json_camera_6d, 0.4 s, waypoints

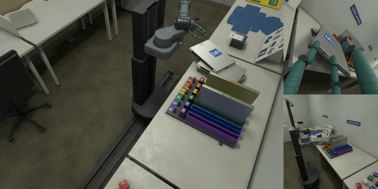R 524 -506 1729, 52 67 -52, 0 -62 -79, 60. Base. Camera 1192, 0 -61 -79
{"arm": {"position": [0.524, -0.506, 1.729], "rotation": [0.852, -0.411, 0.325, 0.004, -0.616, -0.788], "gripper": 0.060}, "base": [0.000, 0.000, 0.000]}

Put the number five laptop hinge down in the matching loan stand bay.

{"arm": {"position": [0.526, -0.480, 1.757], "rotation": [0.852, -0.411, 0.325, 0.003, -0.616, -0.788], "gripper": 0.060}, "base": [0.000, 0.000, 0.000]}
